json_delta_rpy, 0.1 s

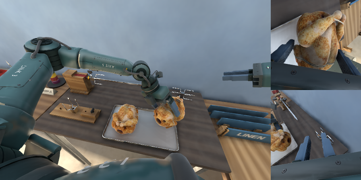R 586 -211 226, 30 84 -46, 94 -34 0, 26. L 411 -1 112, -2 -58 -81, -43 -73 53, 100. Base. Camera 109 29 475, 70 25 -67, 34 -94 0

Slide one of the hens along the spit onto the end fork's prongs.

{"left": {"position": {"x": 3.9, "y": -2.6, "z": 0.7}, "rotation": {"roll": 0.0, "pitch": 0.0, "yaw": 3.8}, "grip": 0.82}}
